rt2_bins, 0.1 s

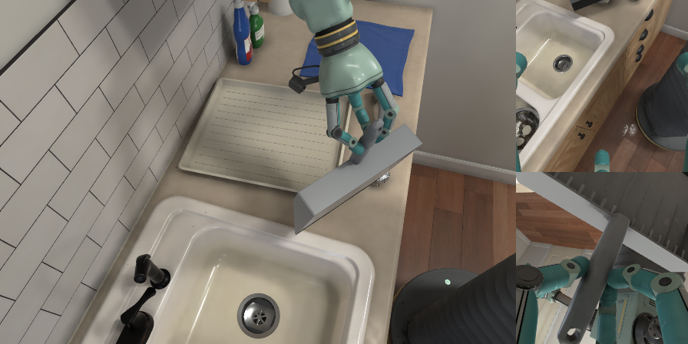R 389 -393 348, -8 60 -80, -99 -12 1, 14, tips 0 -21 146, 5 10 141, -5 10 141. L 464 68 318, -8 -76 -64, -95 -13 28, 142, tips 0 82 147, 71 -41 147, -71 -41 147. Camera 666 -149 801, -18 -51 -84, -90 44 -7

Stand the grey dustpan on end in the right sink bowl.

0 146 134 128 133 128 113 234 128 128 128 128 128 128 128 128 128 128 128 128 128 128 128 0 128 128 128 128 128 128 128 128 128
